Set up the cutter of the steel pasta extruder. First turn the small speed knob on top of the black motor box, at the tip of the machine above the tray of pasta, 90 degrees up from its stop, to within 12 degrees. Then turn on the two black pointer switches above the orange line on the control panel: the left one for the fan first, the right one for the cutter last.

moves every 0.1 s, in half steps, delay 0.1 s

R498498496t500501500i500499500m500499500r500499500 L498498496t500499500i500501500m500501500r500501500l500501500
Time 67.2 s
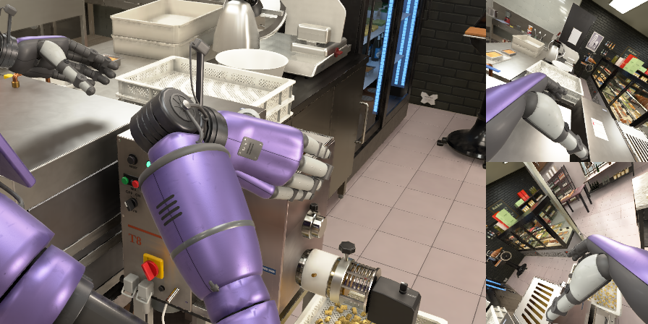C525 R523620529514539591594523475168t526482716i537682718m507683719r478684713l451681680e513658383 L404633658588548491490500400168t526518716i537318718m507317719r478316713l451319680e248672581

Rt500509501i500491501m500491500r500491500l500494504 L496496493504506500500t500491501i500509501m500509500r500509500l500507504
Rt500513501i500486501m500488500r500488500l500491505 L495494485512514501500t500487501i500514501m500512500r500512500l500508504
Rt500515501i500487500m500488500r500488500l500494503 L487490478522522500500t500485501i500513500m500512500r500512500
R497498499t500513500i500489500m500488500r500488500l501496502 L480486468531530500500t500487500i500511500m500512500r500512500l501507503
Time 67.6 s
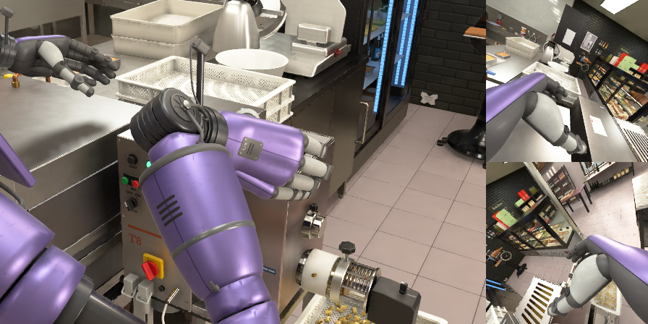C525 R523620528514539591594523475152t526493717i537670720m507673719r478673713l451674684e513658383 L404633656586549488483506402152t527507717i537330720m507327719r478327713l451328685e245671581

Rt500513500i500488500m500488500r500488500l501494503 L469480460537532497500t500487500i500512500m500512500r500512500l500509504
Rt500512500i500488500m500488500r500488500l500495502 L462472454537532493500t500488500i500512500m500512500r500512500l500513504
Rt500513500i500488500m500488500r500488500l500494503 L450460449537530484500t500487500i500512500m500512500r500512500l499512503
Rt500511500i500488500m500488500r500488500l500494502 L442446442535526476500t500489500i500512500m500512500r500512500l499512500
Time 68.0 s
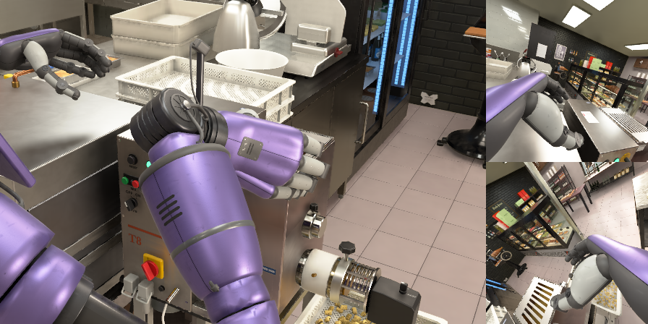C525 R523620529514539591594523475120t526509718i537654719m507657719r478658713l452667687e513658383 L398628646584551481460534415120t526490718i537346719m507343719r478342713l453347692e229665582

Rt500510500i500488500m500488500r500488500l500490504 L438436433528520471500t500490500i500512500m500512500r500512500
Rt500509500i500488500m500488500r500488500l500484503 L438428424517516467500t500490500i500512500m500512500r500512500
Rt500509500i500488500m500488500r500488500l500482502 L442430415503512465500t500490500i500512500m500512500r500512500l500507499
Rt500509500i500488500m500488500r500488500 L447434410489512463500t500491500i500512500m500512500r500512500l500513500
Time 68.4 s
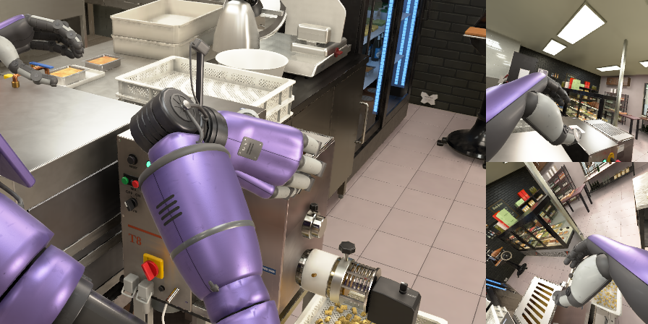C525 R523620529514539591594523475091t526523718i537638719m507642719r478642713l452651691e513658383 L385613631591536479460560430091t526477718i537361719m507359719r478358713l452355691e209662574

Rt500509500i500488500m500488500r500488500l500489500 L452440408478516464500t500491500i500512500m500512500r500512500l500513500
Rt500509500i500488500m500488500r500488500l500489500 L457442409469518464500t500491500i500512500m500512500r500512500l500513500
Rt500509500i500488500m500488500r500488500l500489500 L463446416461520466500t500491500i500512500m500512500r500512500l500513500
Rt500509500i500488500m500488500r500488500l500489500 L469450424458522469500t500490500i500512500m500512500r500512500l500512500
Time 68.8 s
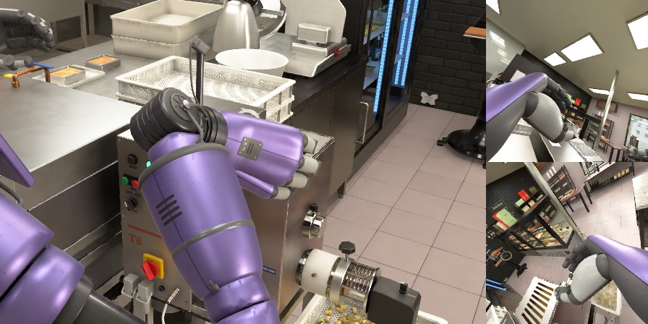C525 R523620529514539591594523475064t526534718i537623720m507626719r478626713l452635691e513658383 L375598611595506469471557423063t527465718i537377720m507374719r478374713l452373691e202671558

R508502498498496496500t500510500i500489500m500488500r500488500l500488500 L474454435458522469500t500490500i500511500m500512500r500512500l500505500
R524508504495490494500t500510500i500494500m500495500r500495500l500488500 L481458444459522471500t500489500i500506500m500505500r500505500l500505500
R542516508490482489500t500511500i500497500m500495500r500495500l500489500 L487460451459524471500t500489500i500503500m500505500r500505500l500504500
R559522511486476485500t500500499i500499500m500499500 L492460457459524471500t500498499i500503499m500502499
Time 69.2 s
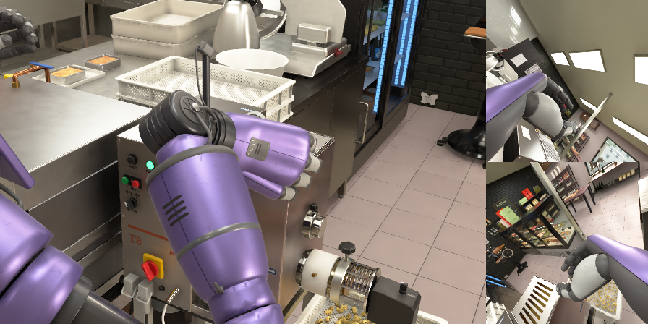C525 R526622530511542590596519480040t527546718i537611720m507614719r478614713l452620691e514656379 L369586596588474459470537412039t527453718i537389720m507387719r478386713l452383691e204681546

R566526512484472481500t500505498i500496499m500495499e518450433 L496464464462522472500t500492498i500506499m500506499
R566526512486472480500t500504500i501500500m500498500e518446442 L499468471462520472500t500498500i500501500m500501500
R565526510486474480500t500502501i500501500 L504472476460520473500t500491499i500503500m500501500
R565526510486474480500t500501501 L509476482460518473500t499501501i500496501m500499501
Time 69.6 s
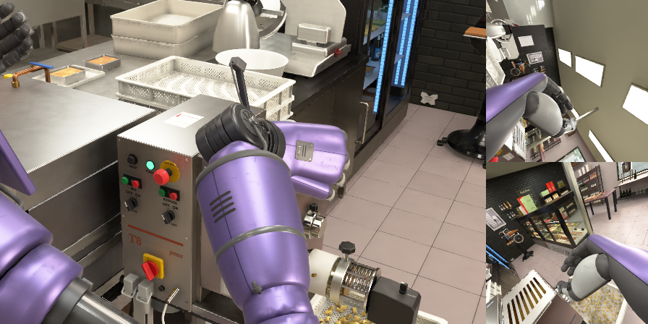C525 R539629534497553585600505500031t527552717i537609719m507610719r478611713l452615691e518644363 L368577590572443460462516409028t527446717i537393719m507391719r478389713l452385691e214691537

R565526510486474480500t500503500i500498500m500499500 L516482492460516473500
R567526509486474480500t501510498i500494499m500497499 L525490497458514474500t500503501
R568526511486476480500t500503500i500499500m500499500 L538500501457508477500i500499500
R567524514488476479500t499499500i500503500m500501500 L550514506454502480500e583520501
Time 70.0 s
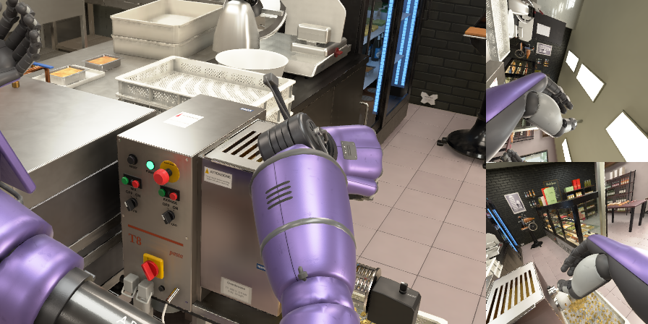C525 R553637538486565575597493524023t527557717i537606719m507608719r478611713l452615691e522631355 L371572590553419476453496412030t526446718i537390720m507390720r478389713l452385691e228700531

R565524515488476479500t499496501 L565536510456492488500e589518505
R567524514488478479500 L585558509457484499500e597514506
R568524515488478479500m500501500 L593570503462480510500
R569524517488478479500 L592576497468478520500
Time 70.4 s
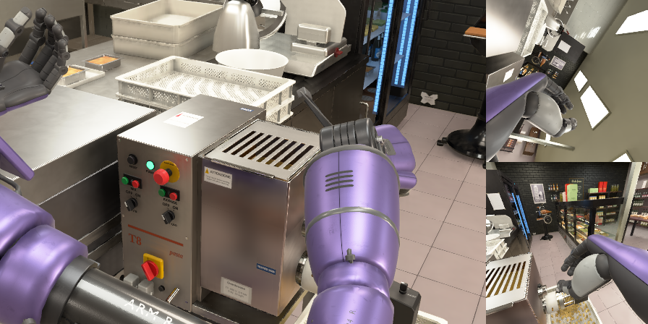C525 R567644542480576562587485547029t526554717i537610719m507610719r478611713l452615691e525625359 L387581595546412510461469413030t527446718i537390720m507390720r478389713l452385691e248705526

R567524518487478478500 L586580493474476529500
R566524521488476477500 L582582491477476534500
R564526522488478477500 L577582489481478538500
R565528519487478478500 L573584486482478540500
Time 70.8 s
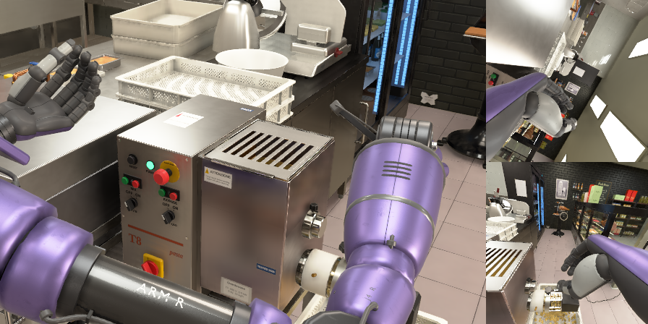C525 R582651546479586547571480568030t526554718i537610719m507610719r478611713l452615691e529624372 L406601596559429539490446417030t527446718i537390720m507390720r478389713l452385691e270708518

R563528520487478478500 L564584486482480540500e587488504
R560526522487478478500 L559584484481480543500e574472568
R555528522487478478500 L549588487481480543500e571462590
R551528522486476476500 L544588489482480540500e578466550
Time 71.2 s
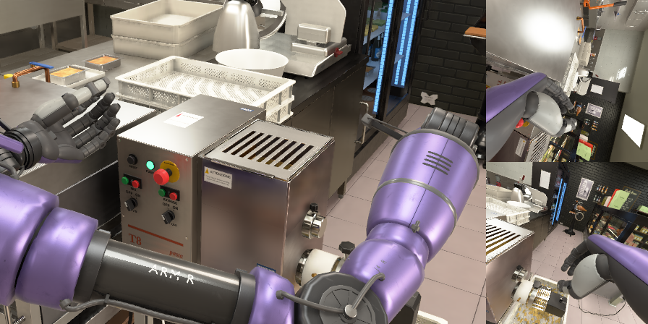C525 R596658550482593532551481584030t526554718i537610719m507610719r478611713l452615691e530624392 L421623593569458559524436427030t527446718i537390720m507390720r478389713l452385691e288706518

R547530519486476476500 L540594487480480541500e579464548
R544530516486478476500 L534598483479476539500e584448575
R537532515486476476500 L525602483480472537500e586436584
R527532514483474475500 L516606483483466533500e587438559
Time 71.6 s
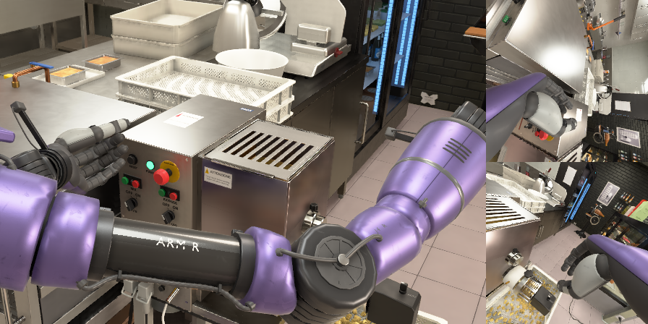C525 R607666553490598518529485595030t526554718i537610719m507610719r478611713l452615691e530619413 L429647590564488576555439443030t527446718i537390720m507390720r478389713l452385691e305698529

R518528509484478477500 L506594486488464526500e576470487
R509522505488482479500 L500574487495468518500e558502420
R500518500490484485500 L493556486499476512500e539510412
R497510499494488487500 L489538487503482505500e524504437
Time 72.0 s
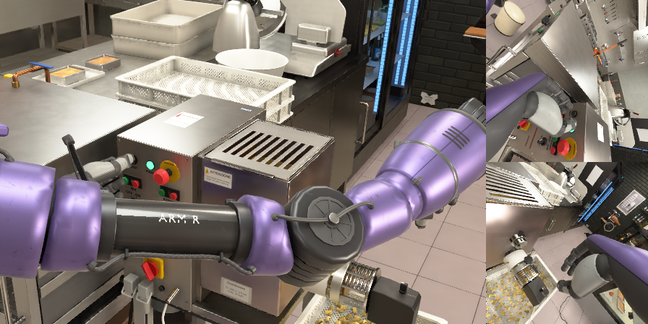C525 R612673555501600507510493599030t526554718i537610719m507610719r478611713l452615691e528613428 L429667587543501590578448464030t527446718i537390720m507390720r478389713l452385691e321691527

R496504500496494493500 L491522495501490502500e514500466
hold
hold
R496496496 L497498499
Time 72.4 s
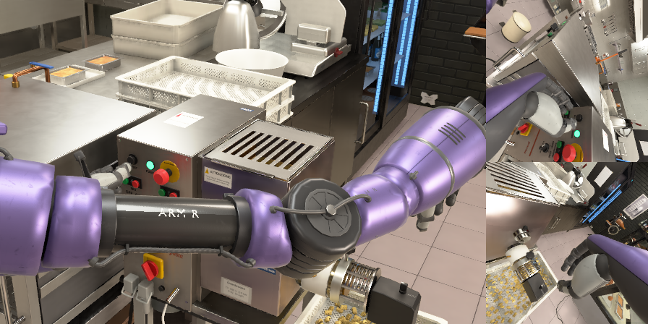C525 R613674555505600504505496600030t526554718i537610719m507610719r478611713l452615691e527612431 L428671586536500593581450468030t527446718i537390720m507390720r478389713l452385691e324693517

hold
hold
hold
L497496499
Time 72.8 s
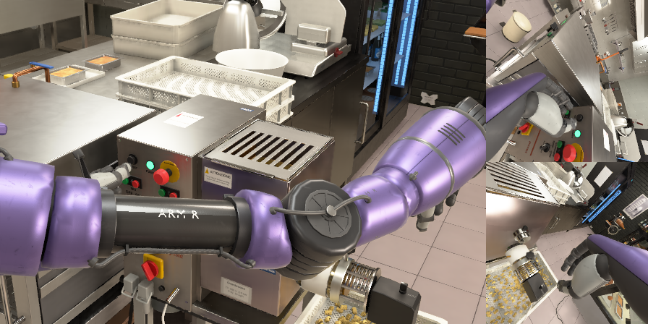C525 R613675555505600504505496600030t526554718i537610719m507610719r478611713l452615691e527612431 L428671586537500593581450468030t527446718i537390720m507390720r478389713l452385691e323693517

hold
L499496498
hold
hold
hold
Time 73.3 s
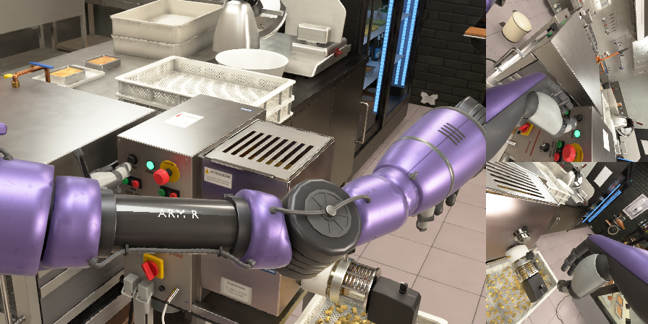C525 R613675555505600504505495600030t526554718i537610719m507610719r478611713l452615691e527612431 L428671586537500593581450468030t527446718i537390720m507390720r478389713l452385691e324693517

R496504496e483496560 L496506497e508504503
R496518496e480514563 L496520497e508518503
R494538496e479530566 L499534498e506530504
R495548498e477536567 L500544500e506536504
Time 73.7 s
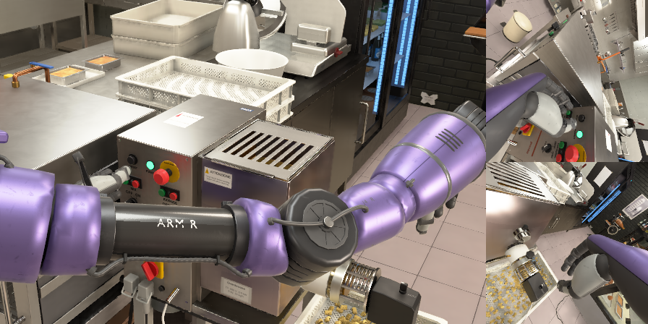C525 R613677555505600505505495600030t526554718i537610719m507610719r478611713l452615691e527616432 L428675586537501593581450469030t527446718i537390720m507390720r478389713l452385691e324695517

R495556498e477536567 L499552498e504540500
R494548496e482528563 L498546496e505540502
R494542496e485524559 L498542496e506538504
R496534497e487518555 L497536499e509536505
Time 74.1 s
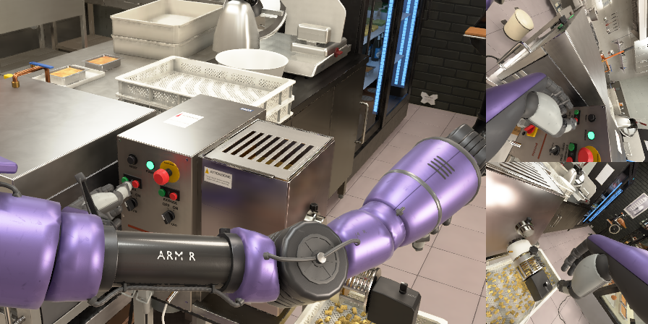C525 R612689555504600505505495600030t526554718i537610719m507610719r478611713l452615691e525630434 L428685586537500593581450468030t527446718i537390720m507390720r478389713l452385691e323705516

R496540497e488518553 L497538499e508536503
R498538496e488518553 L499538498e508536503
R497538495e487520551 L499536498e509536505
R496536497e489520550 L499536498e509536505
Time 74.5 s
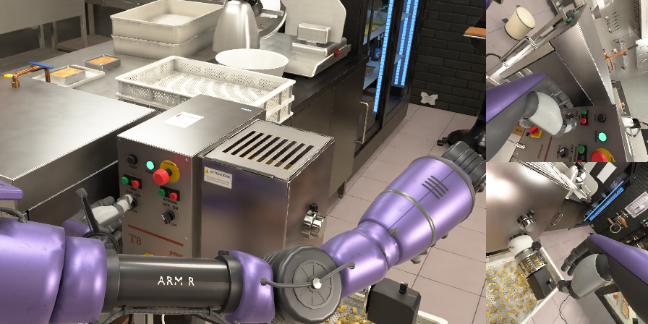C525 R613698555505600505505495600030t526554718i537610719m507610719r478611713l452615691e525641436 L428695586537500593581450469030t527446718i537390720m507390720r478389713l452385691e323714516

R495534498e491520549 L497536499e509536505
R495534498e491518549 L497534499e509536505
R496532497e491518549 L499532498e509536505
R496526497e493518548 L499526498e512534505
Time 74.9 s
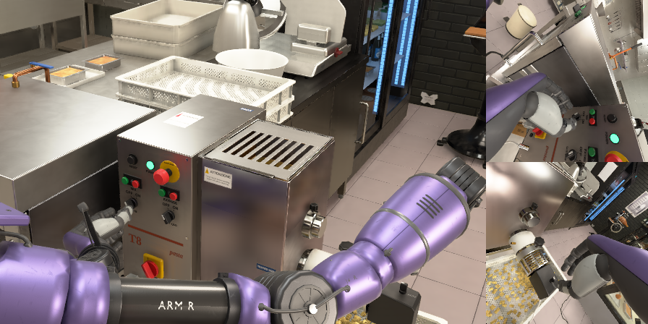C525 R612707555505600505505495600030t526554718i537610719m507610719r478611713l452615691e524652437 L428703586537501593581450469030t527446718i537390720m507390720r478389713l452385691e323723517

R498514496e492506546 L499514498e511524508
R498500496e491484545
hold
hold
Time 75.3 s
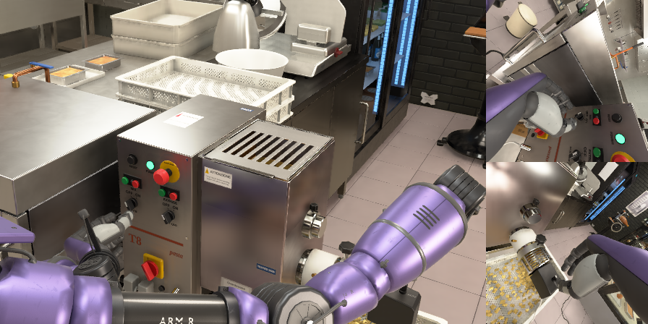C525 R613709555505600505505495600030t526554718i537610719m507610719r478611713l452615691e524659439 L428706586537500593581450468030t527446718i537390720m507390720r478389713l452385691e324729517

hold
hold
R493516504
R490532512
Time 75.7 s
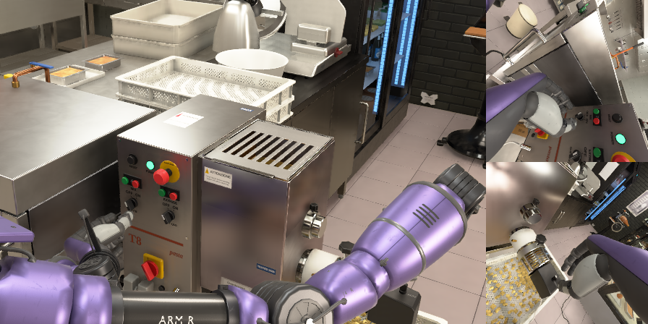C525 R612710555505600505505495600030t526554718i537610719m507610719r478611713l452615691e523659439 L428706586537500593581450468030t527446718i537390720m507390720r478389713l452385691e324729517

R489550514
R491556513t500504500i500497500m500496500r500496500l500495500
R493548508t500505500i500496500m500495500r500495500l500494500
R493540504i500496500m500495500r500495500l500494500
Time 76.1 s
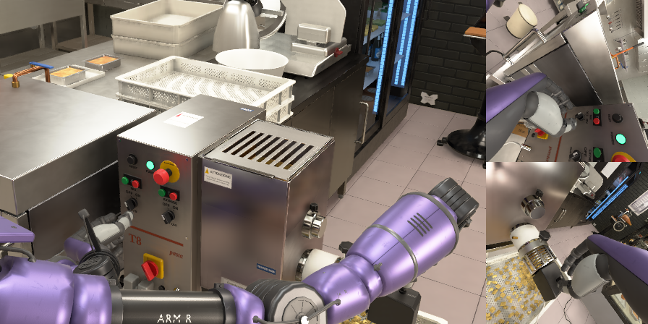C525 R611721559504600504505496600026t526556718i537609719m507608719r478609713l452612691e522660442 L428706586537501593581450468030t527446718i537390720m507390720r478389713l452385691e324729517

R494530501t500504500i500496500m500495500r500495500l500494500
R495522498t500504500i500496500m500495500r500495500l500494500
R498510496t500504500i500496500m500495500r500495500l500494500
Rt500504500i500496500m500495500r500495500l500494500
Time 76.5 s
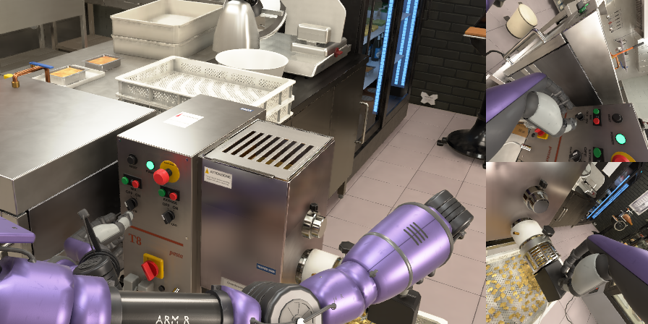C525 R611728560504600504505496600015t527561718i537603719m507602719r478602713l451604691e520663444 L428706586537500593581450468030t527446718i537390720m507390720r478389713l452385691e324729517

R496494496t500504500i500496500m500495500r500495500l500494500
Rt500504500i500495500m500495500r500495500l500495500
Rt500499500i500495500m500495500r500495500
R496496497500504500500i500495500m500495500r500496500
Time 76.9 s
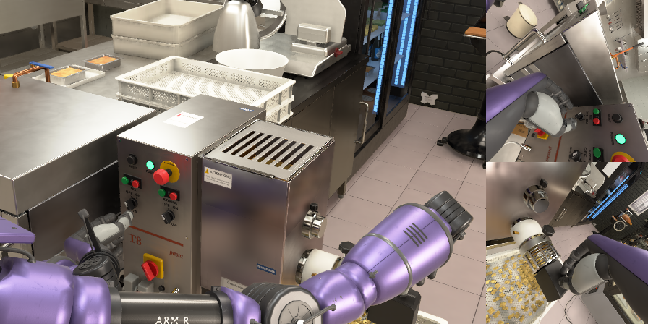C525 R611728560505600504505495600006t527564718i537598719m507595719r478596713l451597691e520663443 L428706586537500593581450468030t527446718i537390720m507390720r478389713l452385691e324729517

R496496497500514500500i500495500r500497500
R496498497502528499500t500505499i500499499m500499499r500496500l501497500
R497500499503542501500t501515496i499495498m500497498e479542503
R500500500505552502500t502523493i499492496m500494496e472550512
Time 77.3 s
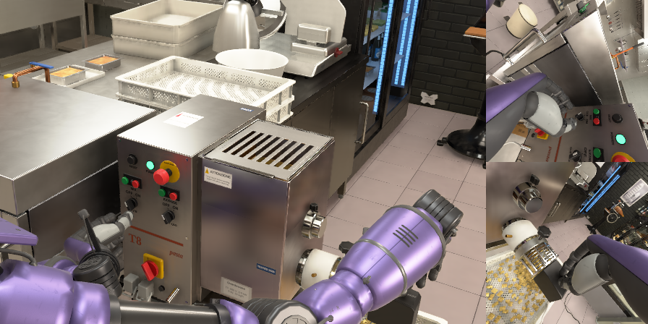C525 R611728560505600504521495598003t527565718i537594719m507595720r478591713l452594691e520668440 L428706586537500593581450469030t527446718i537390720m507390720r478389713l452385691e324729517

R499498503505558502500t502524492i499489496m500491496e463550529
R501498502503560501500m501491496r500499500l500499500
R502498504501562502500m501491496
R503498505501564502500
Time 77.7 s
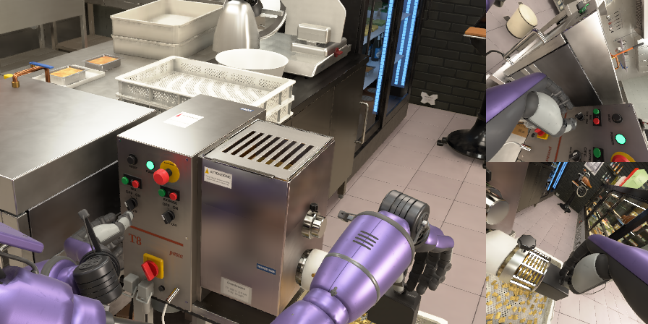C525 R611728560504600505563493577000t527568717i537591718m507594719r478589713l452593691e513683437 L428706586536500593581450469030t527446718i537390720m507390720r478389713l452385691e324729517

R503498505501564502500
R502498504500562500500
R502498504498562501500
R502498504498560501500
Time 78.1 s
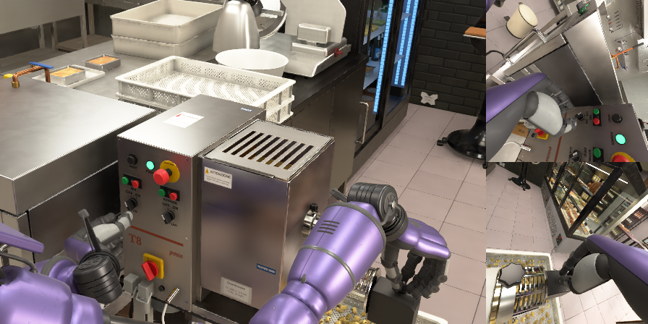C525 R612728561504600507593493537000t528568717i537591718m507593719r478589713l452592691e507687444 L428706586536500593581450469030t527446718i537390720m507390720r478389713l452385691e324729517

R502498504498550501500
R499496503497540499500
R499498503497526499500
R499498503497514499500t500518494i499494498m501493497
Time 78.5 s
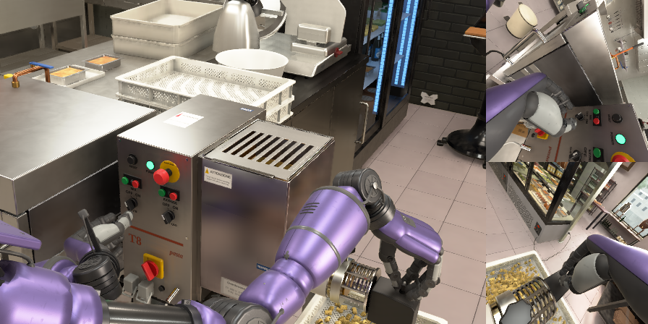C525 R613728561505600506600495500000t528568717i537590718m507593719r478589713l452592691e503683456 L428706586537500593581450468030t527446718i537390720m507390720r478389713l452385691e324729517

Rt500507498i500498499m500497499
Rt500499500i500501500m500501500r500501500l500501500
Rt500498500i500502500m500502500r500502500l500502500
Rt500497500i500503500m500504500r500504500l500504500
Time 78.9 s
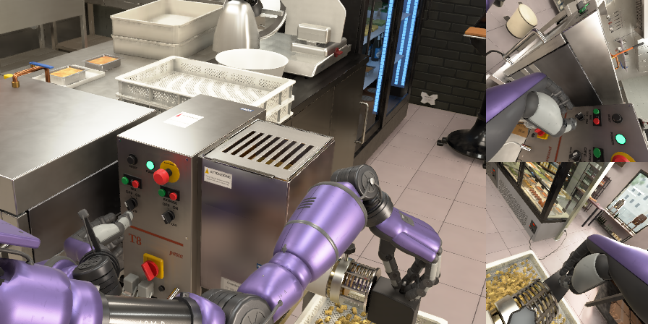C525 R613728561506600504600495497001t527566717i537592718m507595719r478590713l452593691e502680459 L428706586537500593581450468030t527446718i537390720m507390720r478389713l452385691e324729517

Rt500496500i500504500m500504500r500505500l500505500
Rt500489500i500513501m500514500r500516500l500517500
R498496496i500514501m500513500r501512499l501512499
Rt499493500i500512501r500512500l501510499
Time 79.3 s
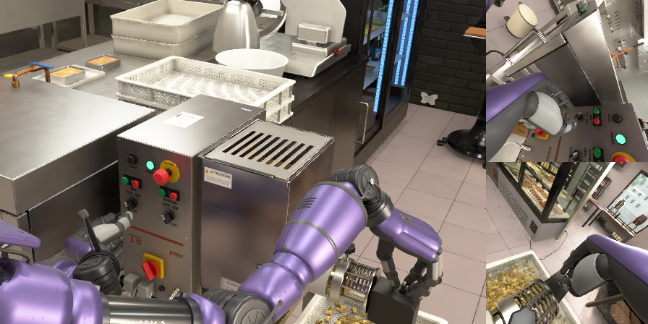C525 R613728562506600504600494497018t527559717i537601718m507605719r478601713l452605691e502680460 L428706586537500593581450468030t527446718i537390720m507390720r478389713l452385691e324729517

Rr500507500l499507500
hold
hold
Rt500499501
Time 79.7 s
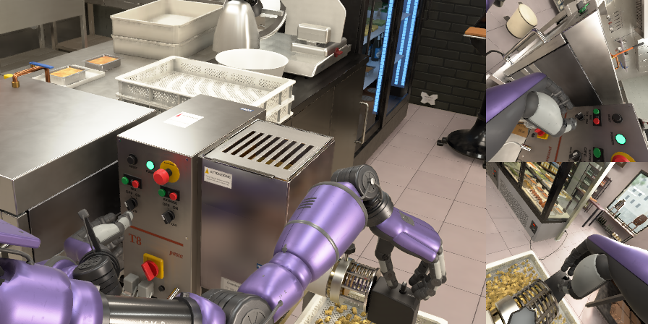C525 R613727561506600504600495497029t526554717i537609719m507610719r479610713l452614691e502680459 L428706586537500593581450468030t527446718i537390720m507390720r478389713l452385691e324729517

hold
Rt500495501i500504500m500503500r500504500l500503500 L498498501
R497490499t500485500i500512500m500512500r500512500l500512500 L498498514e505492520
R497480499t500474500i500520501m501516500r500520500l501518500 L499500534e503488538
R495464498t500472499i500522500m501522500r500521500l501520500 L500500549e502484553
R494452496t500478500i500523500m500524500r500523500l501519500 L501500555t500497500i500504500m500504500r500503500l500503500e503482561
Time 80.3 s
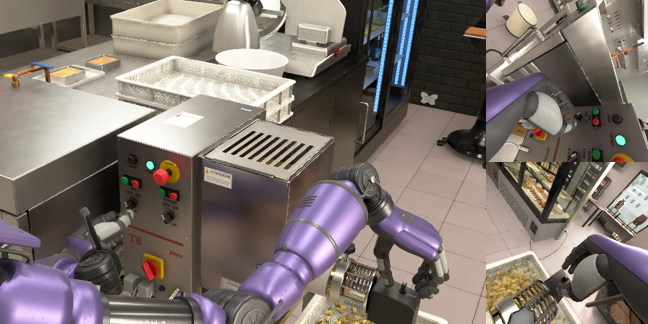C525 R613726562506600504600494497055t526540718i537622720m507621719r478623713l452626691e502680460 L428706589536500593581450469030t527446718i537390720m507390720r478389713l452385691e324728521

R495440494t500488500 L504498549t500495500i500506500m500506500r500505500l500505500e504480558
R494434492t500496500l500508500 L507498541i500506500m500506500r500505500l500505500e507478550
R491434491l499505500 L506496530t500496500i500506500m500506500r500505500l500505500e508480538
R491438491 L505496520t500496500i500506500m500506500r500505500l500505500e509484527
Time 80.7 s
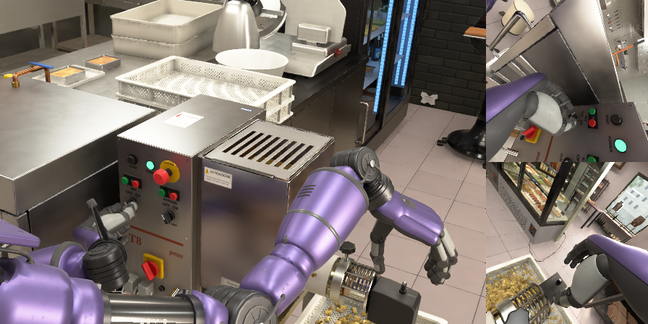C525 R612714561507600505600494497100t526519718i537644720m507645719r478645713l453646691e504678459 L429707601536499593581450468021t527442718i537395720m507396720r478393713l452390691e324724533

R494450492499500503500 L503496510t499496500i500506500m500506500r500505500l500505500e507490514
R496464491 Lt499496500i500506500m500506500r500505500l500505500
R497482495 Lt500496500i500507499m500501499r500505500l500505500
R498492496 Lt500495500i500501499r500505500l500505500
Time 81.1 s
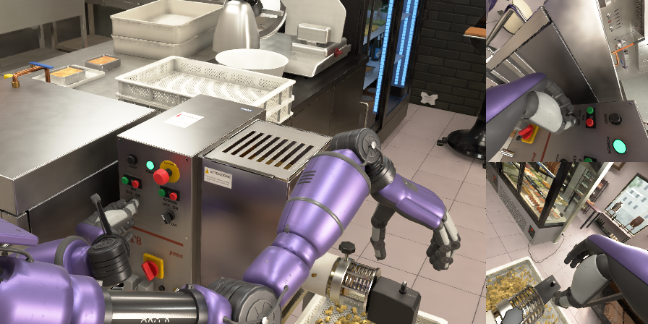C525 R611703559506600505600494497100t526519718i537644720m507645719r478646713l452649691e505675460 L430707604536500593581450469010t526438718i537402720m507402720r478400713l451396691e324723536

Lt500499500i500503499m500502499r500506500l501506500
Lt500491497i499508498m500505499r500507500l501507500
R497496499 L499498498t501483494i499513496m500508498
Lt502475491i499517494m500509496
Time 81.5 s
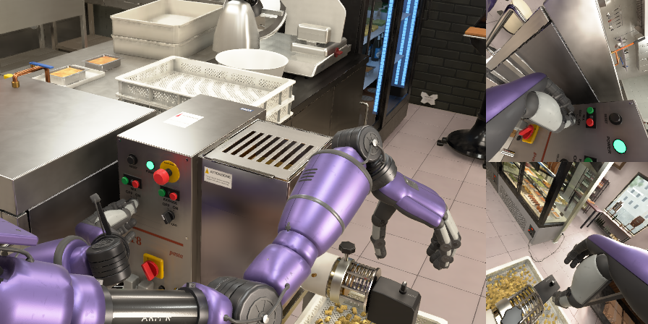C525 R611703559505600504600495497100t526519718i537644720m507645719r478646713l452649691e505674460 L430707604537500593581450468008t526436718i537402720m507402720r478407713l452404691e324723536

hold
R496496497 Lr500501500l500501500
hold
Lm501508497
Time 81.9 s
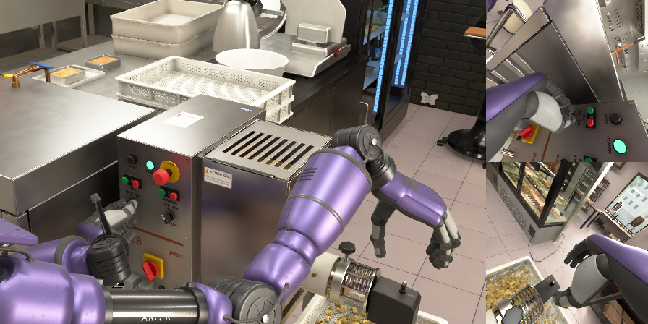C525 R610702559505600504600495497100t526519718i537644720m507645719r478646713l452649691e505674460 L430707604537500593581450469005t527435717i537404720m506404720r478410713l452407691e324723536

hold
hold
L499498498506500513500e508496498
L499498498512500528500e508496494
L501498497518500540500e506498495
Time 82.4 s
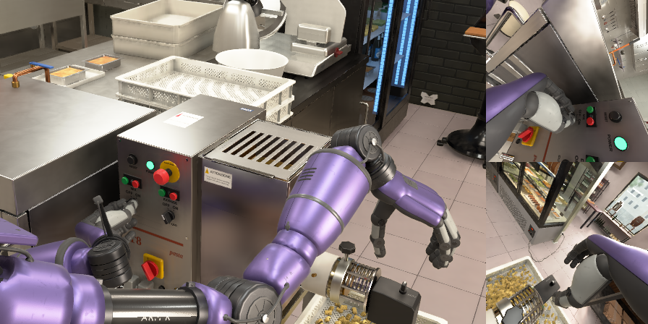C525 R610702559505600504600495497100t526519718i537644720m507645719r478646713l452649691e505674460 L430707604537501593585460467005t527435717i537404720m507404720r478411713l452407691e324723535

L501498497522500549500e504498498
L499498498523500556500e497498508
L499498498525500559500
L499500498526500561500
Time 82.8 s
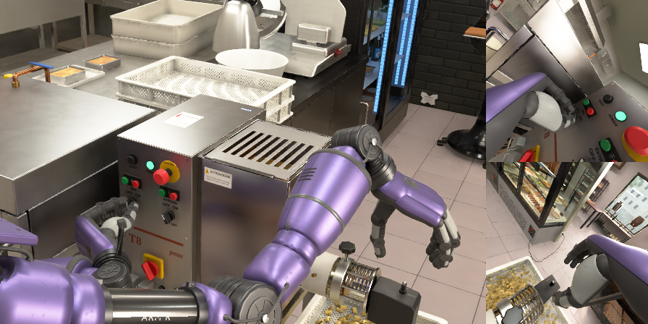C525 R610702559505600504600495497100t526519718i537644720m507645719r478646713l452649691e505674460 L430707604536501593593505464005t527434717i537404720m507403720r478411713l452407691e322723538

L499498498526502561500
L499500498523502556500
L499500498522502549500
R495498498 L497498499501498502500
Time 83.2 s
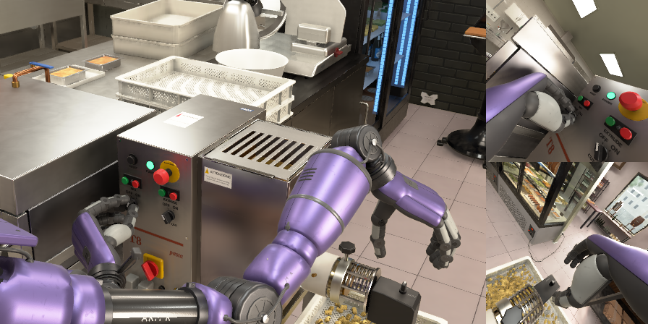C525 R610702559505600504600495497100t526519718i537644720m507645719r478646713l452649691e505674460 L430706603537501593588533465005t526433717i537403720m507401721r478411713l452407691e319723543

L499498498499498503500
hold
R502500499
hold
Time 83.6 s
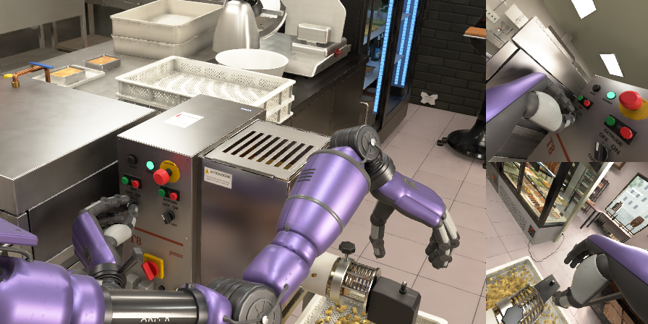C525 R610702559506600504600495497100t526519718i537644720m507645719r478646713l452649691e505675460 L430707604536501593588533465005t526433717i537403720m507402721r478411713l452407691e319723543

hold
hold
hold
hold
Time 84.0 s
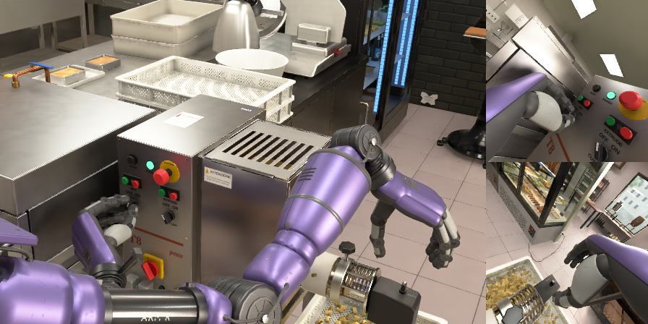C525 R610702559505600504600495497100t526519718i537644720m507645719r478646713l452649691e505674460 L430707604536501593588533465005t526433717i537403720m507402721r478411713l452407691e319723543

hold
hold
hold
hold
